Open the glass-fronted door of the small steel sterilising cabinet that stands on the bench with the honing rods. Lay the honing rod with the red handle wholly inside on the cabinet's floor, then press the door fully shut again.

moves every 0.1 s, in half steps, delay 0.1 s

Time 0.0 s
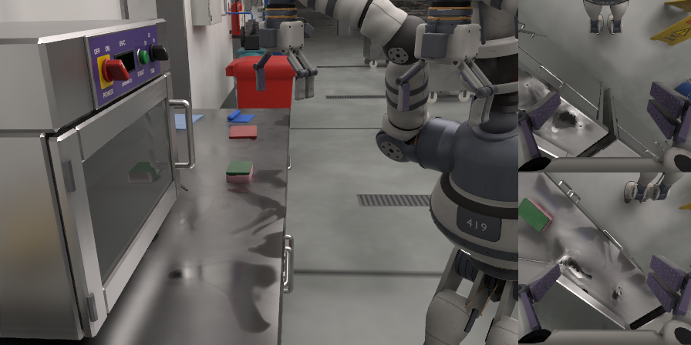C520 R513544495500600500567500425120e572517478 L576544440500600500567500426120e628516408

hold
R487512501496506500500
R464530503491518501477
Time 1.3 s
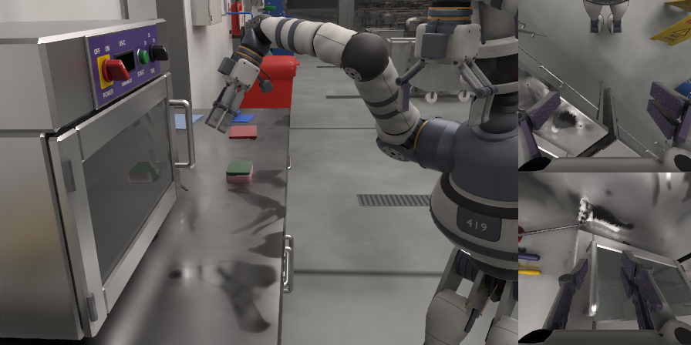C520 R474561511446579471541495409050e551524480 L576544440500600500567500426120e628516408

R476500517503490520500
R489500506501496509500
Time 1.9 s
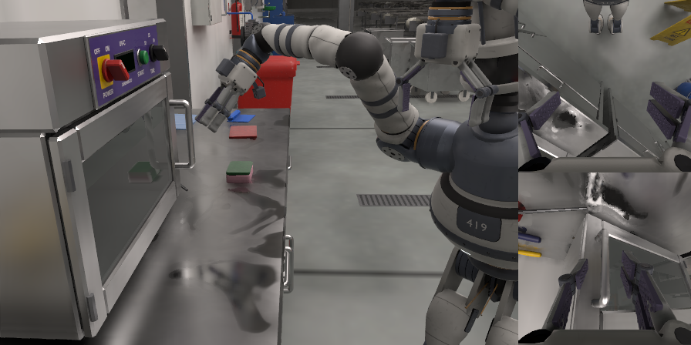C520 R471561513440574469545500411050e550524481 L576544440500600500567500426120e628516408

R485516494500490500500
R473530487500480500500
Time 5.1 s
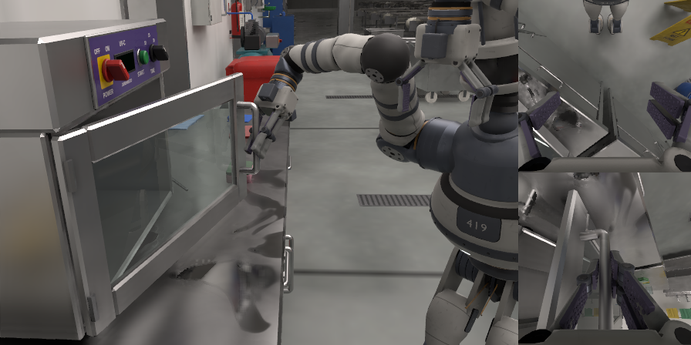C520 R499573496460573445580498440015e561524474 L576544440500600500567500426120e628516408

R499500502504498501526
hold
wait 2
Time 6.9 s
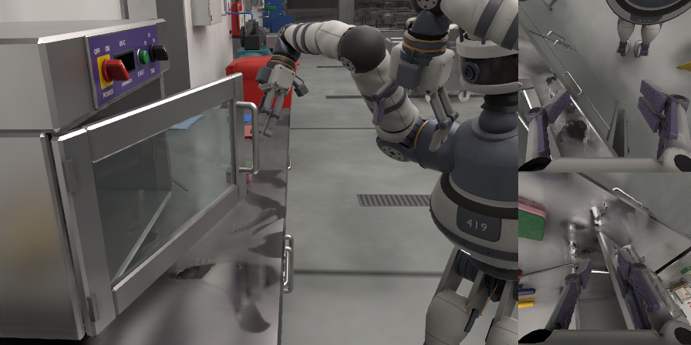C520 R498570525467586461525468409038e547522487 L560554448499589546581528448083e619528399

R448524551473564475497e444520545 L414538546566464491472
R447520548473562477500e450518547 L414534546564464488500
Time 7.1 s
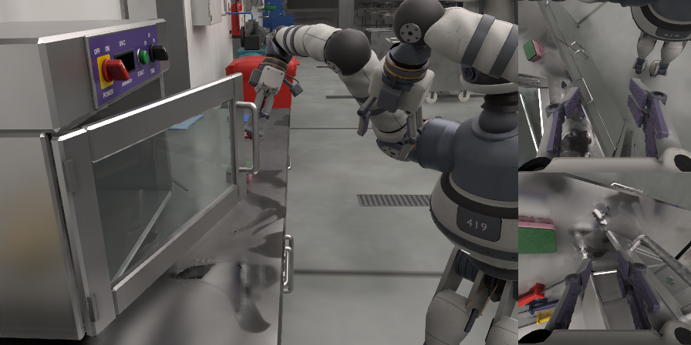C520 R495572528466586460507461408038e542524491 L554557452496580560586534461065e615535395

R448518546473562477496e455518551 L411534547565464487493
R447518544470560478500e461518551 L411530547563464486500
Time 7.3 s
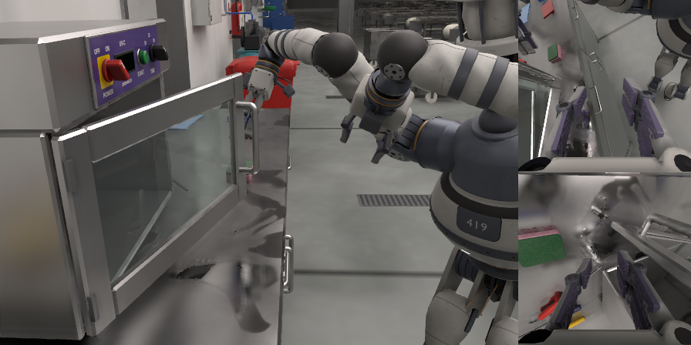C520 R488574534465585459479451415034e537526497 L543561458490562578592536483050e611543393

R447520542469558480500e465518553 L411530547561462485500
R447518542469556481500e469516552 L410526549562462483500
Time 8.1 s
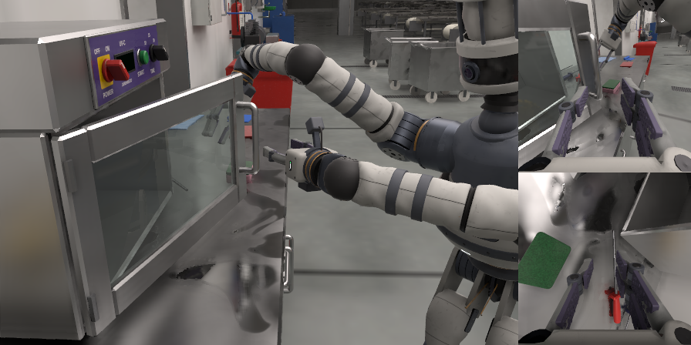C520 R469580549458578453422443474033e526533519 L510570479455505589589504545050e596573401

R465512529475540488500e488518536 L457504578507478498500
R476508518483526494500 L464500565502480501500
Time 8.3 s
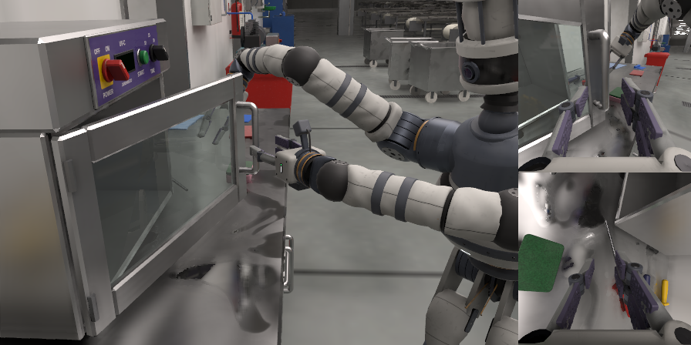C520 R465582553455575452415447496031e525534523 L503571489447501585585500553050e593574407

R488504508493514497500 L468500554499482502460
L477500536499488502460
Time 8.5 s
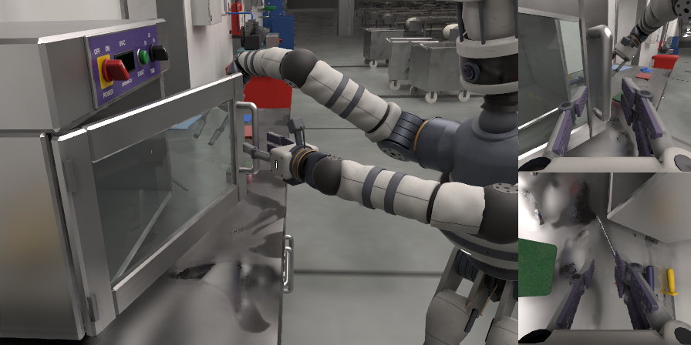C520 R463582554454574452415448501031e525535524 L501571494443501582582500557050e591573412

L489498517500494500460
L497498503500496500460
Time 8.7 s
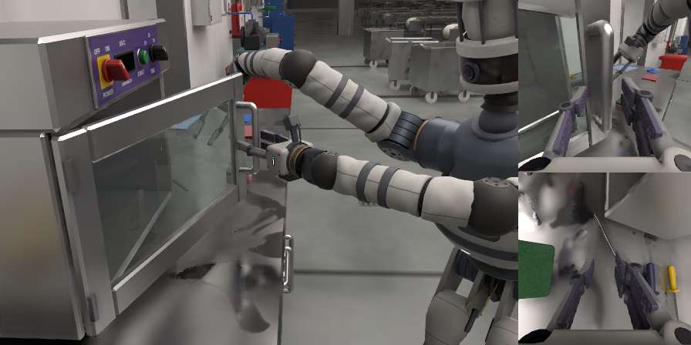C520 R463582554453574452415448503031e525535524 L499571497440501580580500560043e590573414

L500500500500498500467
hold
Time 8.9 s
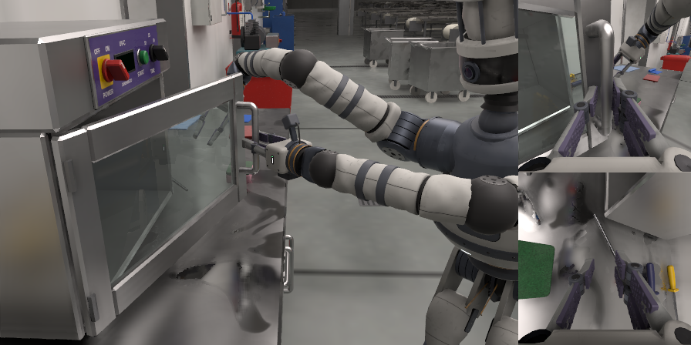C520 R463582554453574452415448503031e525535524 L499571497439501580580500561015e590572414

hold
hold
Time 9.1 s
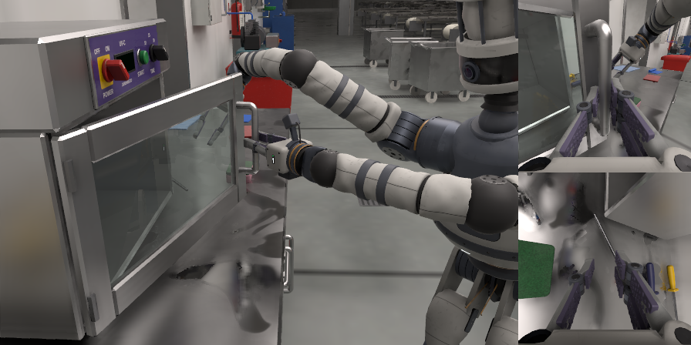C520 R463582554453574452415448503031e525535524 L499571497439501580580500561015e590572414

R497502503496504499500 L513500490500504500500
R493502508494508498500 L531500482500510500500
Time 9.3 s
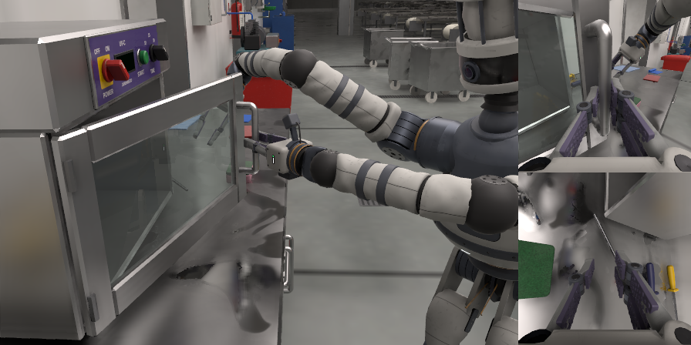C520 R463583555453574452414449505031e525535524 L500571497441501580580500559015e590573413

R487504510491514495500 L553500469500516500500e521510446
R484506513488518493500 L569500456500522500500e530512432
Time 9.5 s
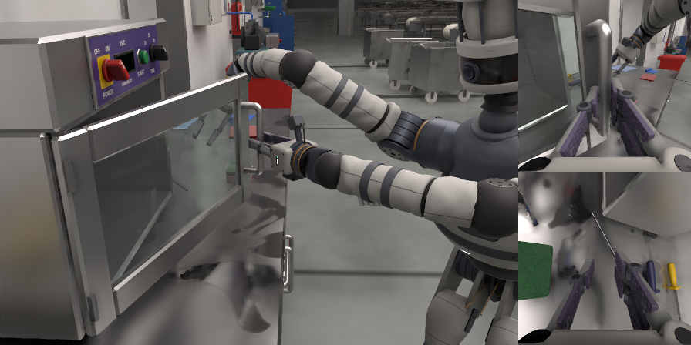C520 R462583556452574452414450509031e524536526 L504571495443501582582500557015e592573408

R479508515484522492500 L584500444500526500500e539512421
R478508519482524491500 L589500436500526500500e549510418
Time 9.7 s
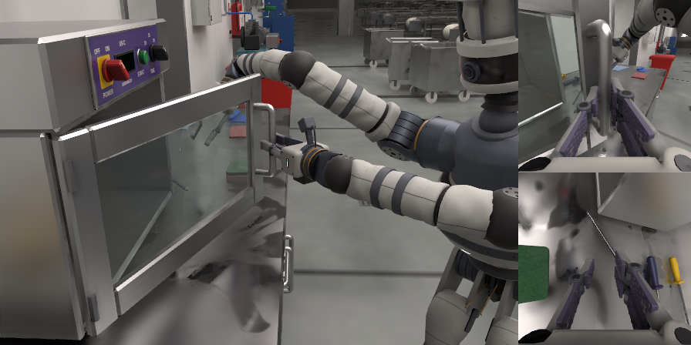C520 R459584558451572451413454520031e524537528 L515571488452501588588500548015e596574401

R478508519482526491500 L592500428500526500500e554512420
R478506519484526492500 L589500425500522500500e559510426
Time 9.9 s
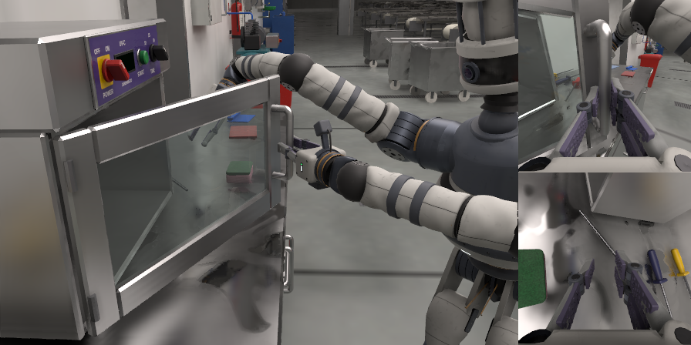C520 R458584559450571451414458528031e524538531 L522571483458501591591500542015e601575393

R478510519484526492500 L584500421500520500500e561510431
R477510521482526491500 L581500418500518500500e566508435
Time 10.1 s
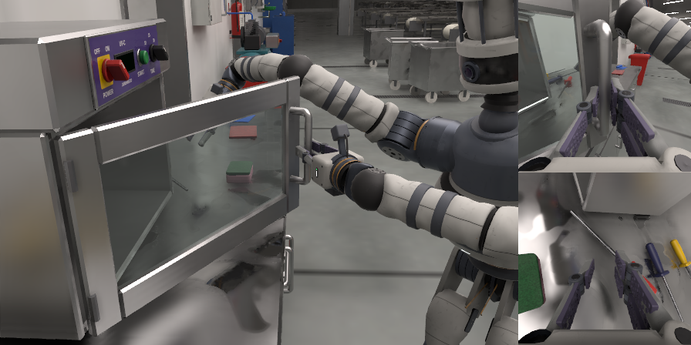C520 R456585561448570452415463537031e523540533 L531571476465501594594500535015e607576386

R477508521482526491500 L578500414500516500500e568508441
R477508521482526491500 L575500411500514500500e570508446
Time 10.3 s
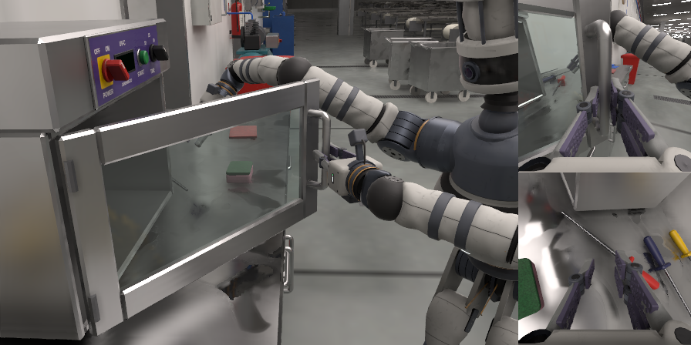C520 R453586564446569452418470549031e523541536 L540571466472501596596500528015e614577380

R478508519481526493500 L570500407498512499500e570506452
R477508521481526493500 L567500404498512499500
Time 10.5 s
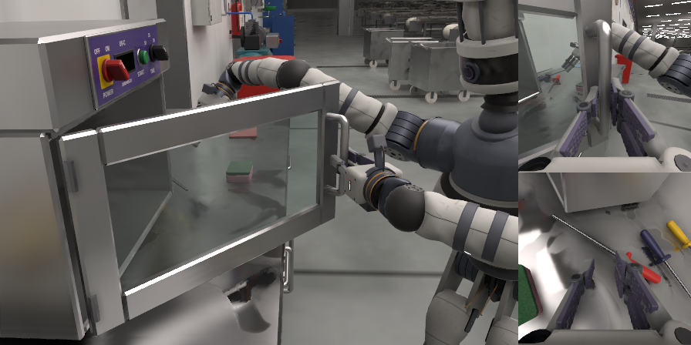C520 R451587566444567452422476558031e523543538 L547571457476501597597500524015e621578375

R478508519482526491500 L562500402500510500500
R477508521482526491500 L558500400500508500500
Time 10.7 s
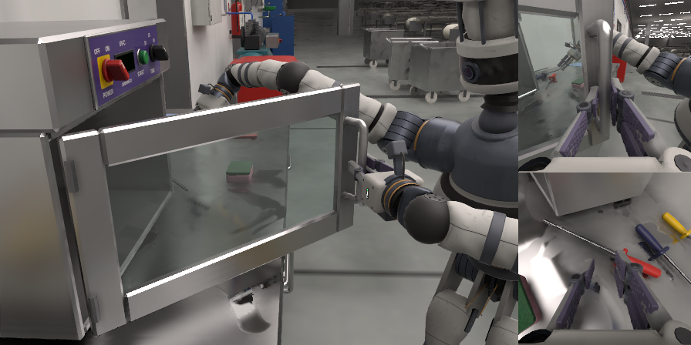C520 R449588567442567453425481564031e523545541 L552571450479501598598500521015e628578371

R479508520483526494500 L552500398500504500500
R479508522483526494500 L549500395500502500500e560504478
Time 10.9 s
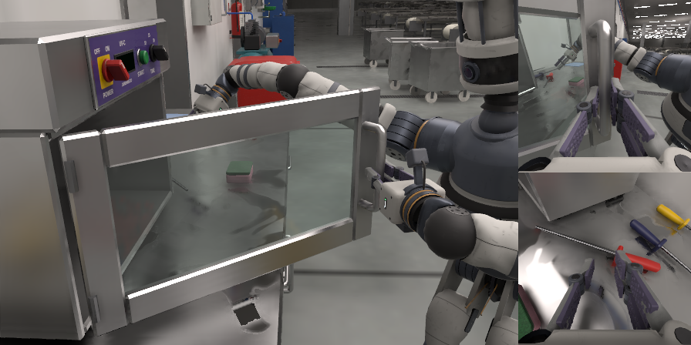C520 R447589569440566454431487571031e523546543 L558571440482501598598500518015e634578369

R479508520481526493500 L544500393e558506482
R479508520481526493500 L539500395500498500500e551502485
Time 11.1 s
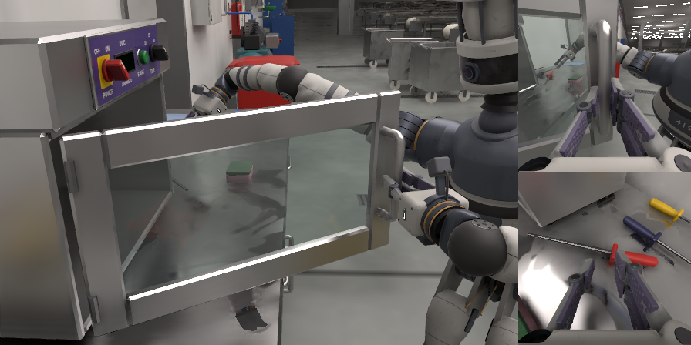C520 R445589571438564455437494577031e523548545 L562571429482501598598500518015e639579367

R483508517485522494500 L528500410500496500500e536500490
R486504514489518496500 L521500429
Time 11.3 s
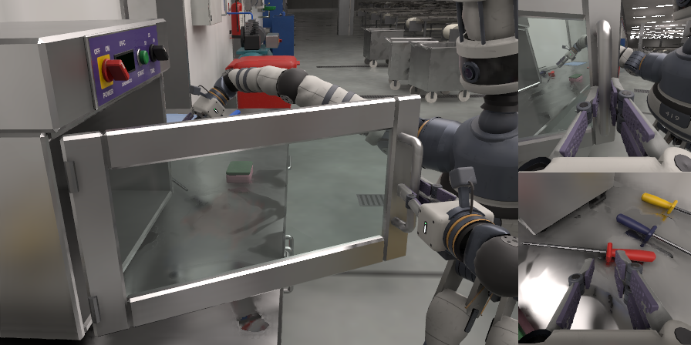C520 R443590573436563456443500582031e523550547 L566571420481501598598500519015e643579366

R493502508 L511500459498496499500
hold
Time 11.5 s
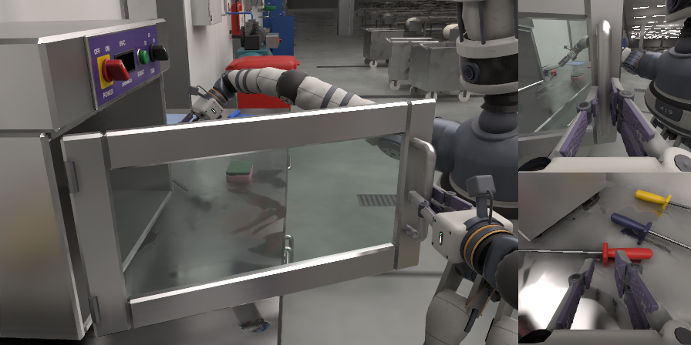C520 R442590574435563457446503584031e523550547 L567571415481501598598500519015e645579366

hold
L501500498500498500500
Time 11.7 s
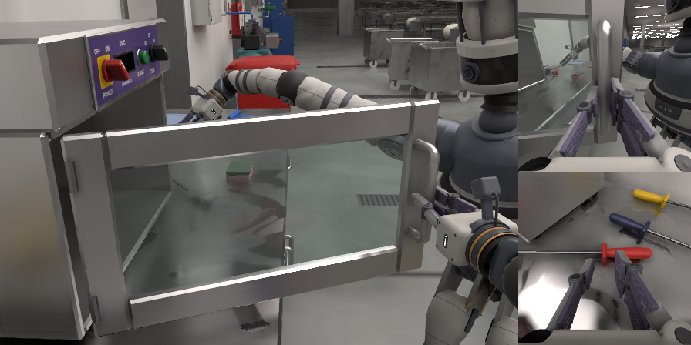C520 R442590574435563457447502584031e523550547 L567571415480501598598500520015e645579366

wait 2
R498514499498500499500
R493528495
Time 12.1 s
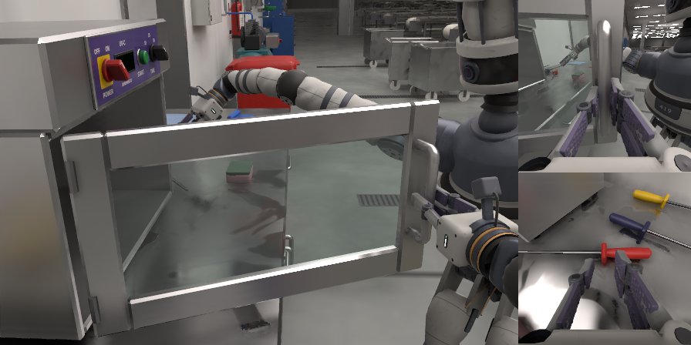C520 R442591574435563457447502584031e523550547 L567571415480501598598500520015e645578366

R479538488500502500500
R466540476
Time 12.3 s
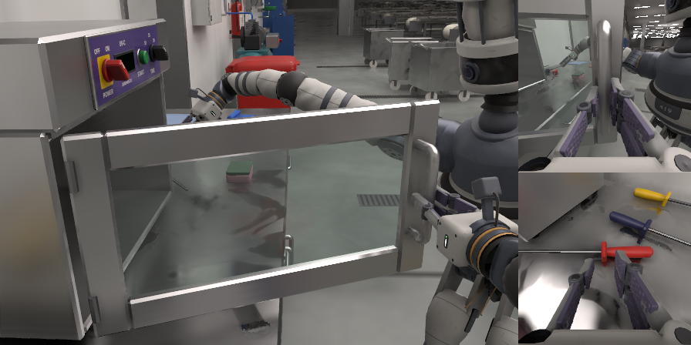C520 R441594573435563457447503585031e522552547 L567571415480501598598500520015e645579366

R463538475
R466536478
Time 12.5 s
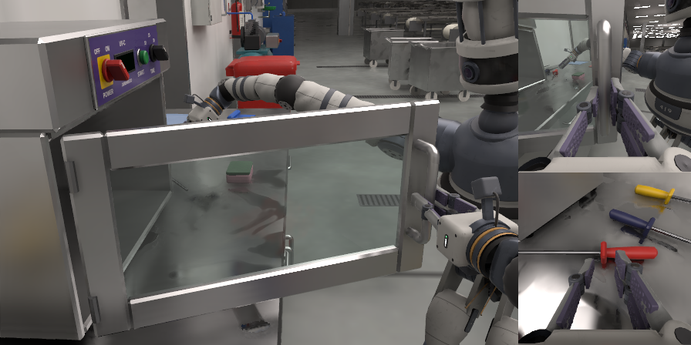C520 R436599570435563457447503585031e521555547 L567571415480501598598500520015e645578366

R469530481
R472524483
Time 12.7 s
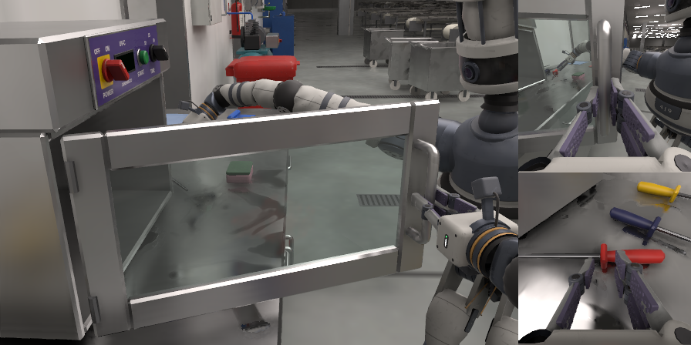C520 R434602568435563457447503585031e520559547 L567571415480501598598500520015e645578366

R485514490
R495506496
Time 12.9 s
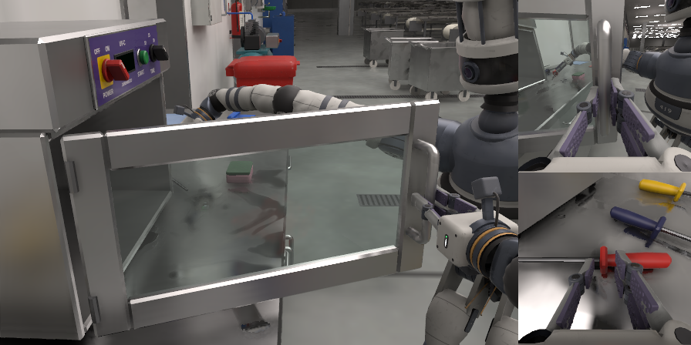C520 R431604567435563457447503585031e520561548 L567571415480501598598500520015e645578366

hold
R498500499500500500469
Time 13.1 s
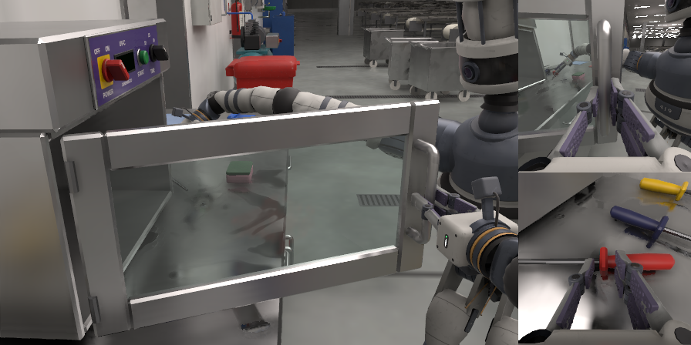C520 R431604567435563458447503585031e520561548 L567571415480501598598500520015e645578366

hold
R500500500
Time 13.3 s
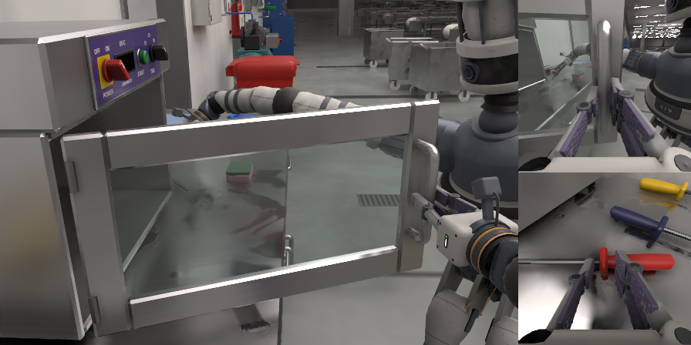C520 R431604567435563458447503585031e520561548 L567571415480501598598500520015e645578366

hold
hold
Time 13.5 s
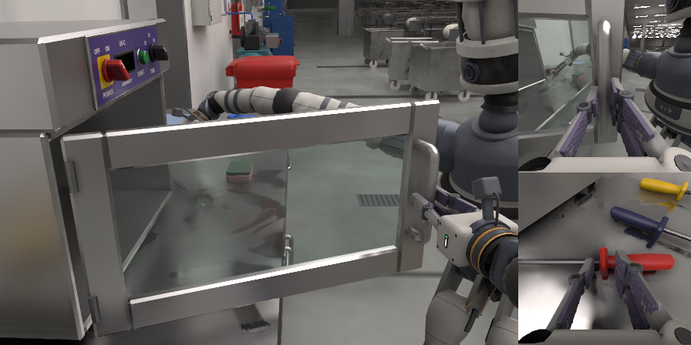C520 R431604567435563458447503585031e520561548 L567571415480501598598500520015e645578366

hold
hold
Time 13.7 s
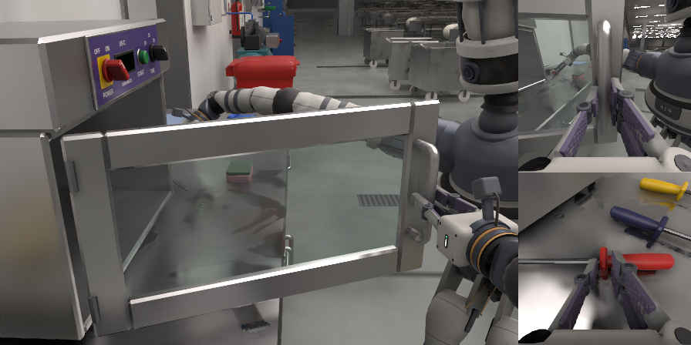C520 R431604567435563458447503585011e520561548 L567571415480501598598500520015e645578366

hold
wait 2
R502486501
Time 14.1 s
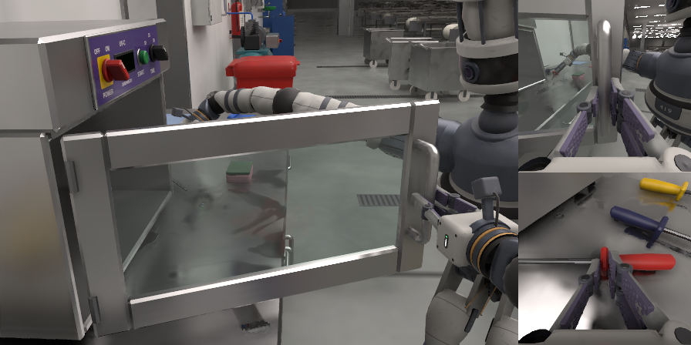C520 R431604567435563458447503585011e520561548 L567571415480501598598500520015e645578366

R506472502
R507452505
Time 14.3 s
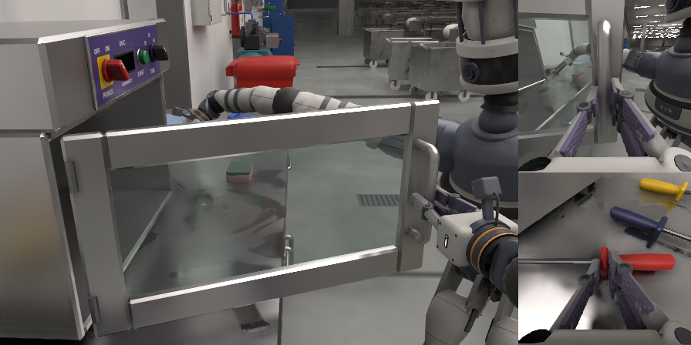C520 R431602567435563458447503585011e520560548 L567571415480501598598500520015e645579366

R509444505
R507458505
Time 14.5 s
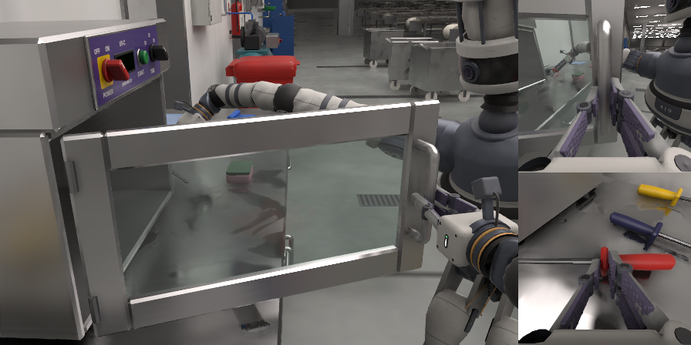C520 R432596568435563458447503585011e521557548 L567571415480501598598500520015e645578366

R504482501
hold
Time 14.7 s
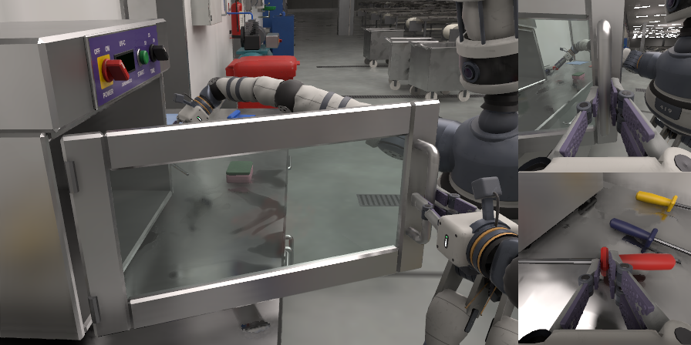C520 R433594568435563458447503585011e521556548 L567571415480501598598500520015e645578366

hold
R500498500
hold
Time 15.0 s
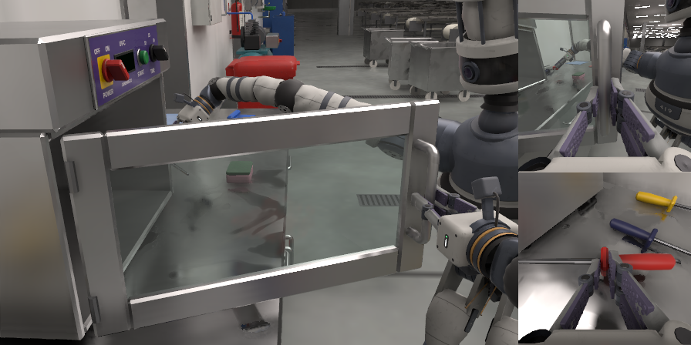C520 R433594568435563457447503585011e521556548 L567571415480501598598500520015e645578366

hold
R503498499
R514496497500498500500e505476493
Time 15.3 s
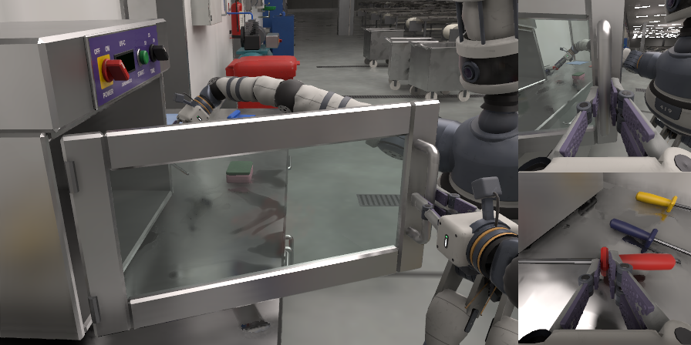C520 R433594568435563457447503585011e521556548 L567571415480501598598500520015e645578366

R529492492
R544486485500496500500
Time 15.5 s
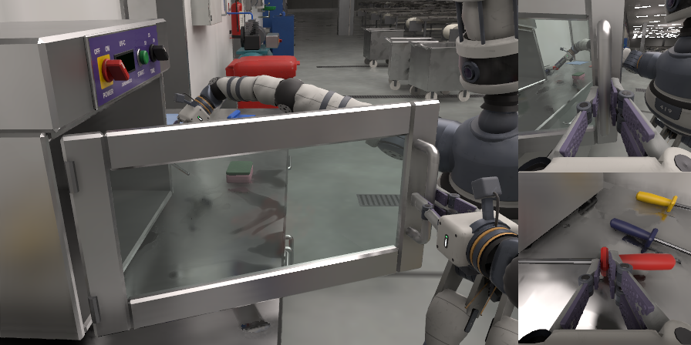C520 R435594567435563457447503585011e522552546 L567571415480501598598500520015e645579366

R558482482501496498500e506440451
R569480477501496498500
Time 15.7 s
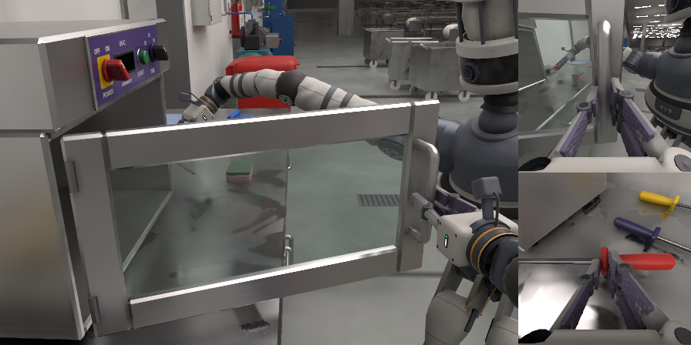C520 R441592566435563456446503584011e523545542 L567571415480501598598500520015e645579366

R577482472501496498500
R587482465501496498500
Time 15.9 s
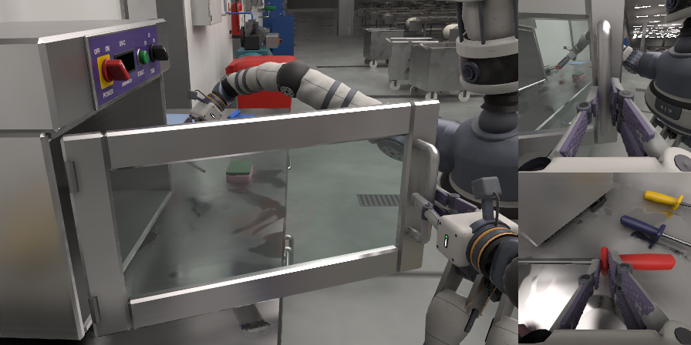C520 R448590563435563456446503584011e525538536 L567571415480501598598500520015e645578366

R592484461501496496500e526442437
R594486451503498497500e530446428
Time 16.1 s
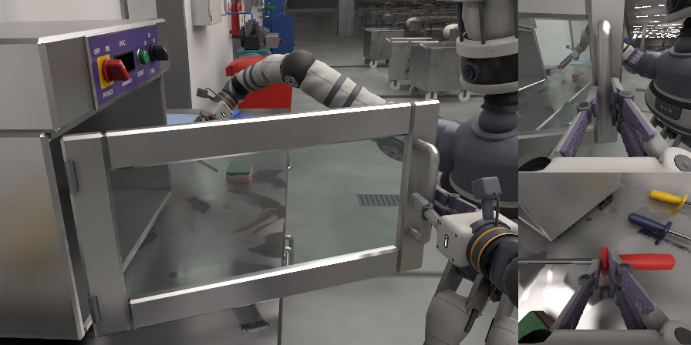C520 R457589560436563456445502584011e528532530 L567571415480501598598500520015e645578366

R593488437503500497500e534450419
R582490420500504500500e539454410
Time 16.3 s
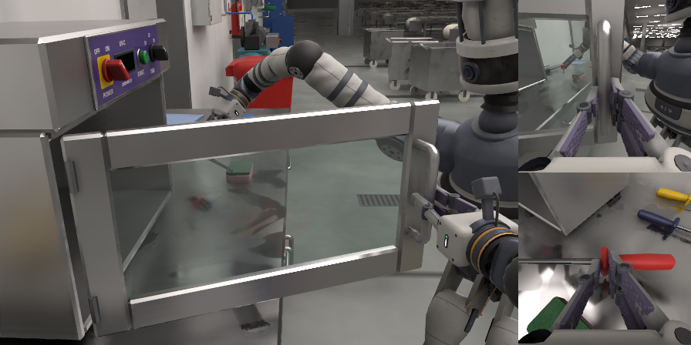C520 R464588556436564458446501584011e531527521 L567571415480501598598500520015e645579366

R566492406499508502500e543462399
R531496392497516503500
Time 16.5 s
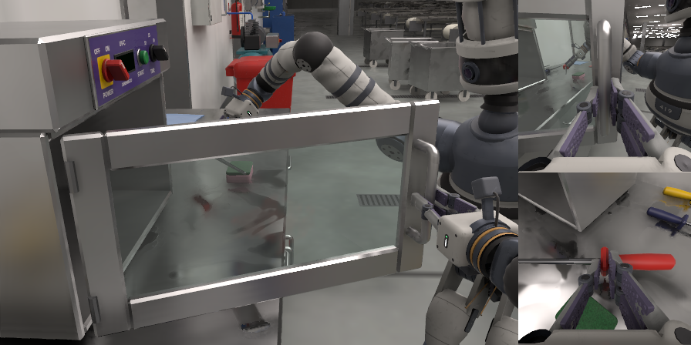C520 R473587545433563460449500586011e536522511 L567571415480501598598500520015e645578366

R501498387494526504500
R483500388493536506500
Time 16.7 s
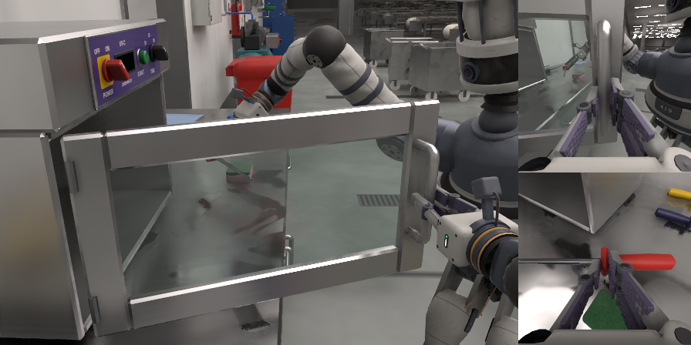C520 R474587537430562463454501589011e541521500 L567571415480501598598500520015e645578366

R482500397495544509500e566526356
R490500410498546506500
